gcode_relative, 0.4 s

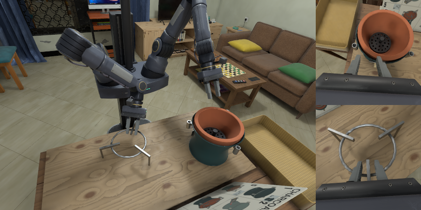R 473 -133 905, 54 -33 -78, -52 -85 1, 30. L 530 258 1069, 60 4 -80, 6 -100 0, 40. Base. Camera 999 -257 1526, -69 33 -64, 39 92 5

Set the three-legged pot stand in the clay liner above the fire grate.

T1 G91 G1 X0.3 Y0.3 Z-0.1
T2 G91 G1 X-62.1 Y55.9 Z-17.5 A0.1 B-3.5 C0.5 S40.0
